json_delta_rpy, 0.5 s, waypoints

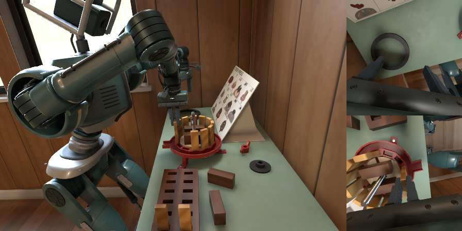R 284 106 150, 0 0 -100, -99 -17 0, 11. L 258 450 169, 1 -1 -100, -35 -94 1, 91. Base. Camera 487 -607 480, -26 89 -38, 97 24 -10

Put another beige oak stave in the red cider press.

{"right": {"position": {"x": -0.1, "y": 0.2, "z": -11.9}, "grip": 0.00}, "base": {"forward": -0.2, "left": 0.1, "turn_left": 0.0}}
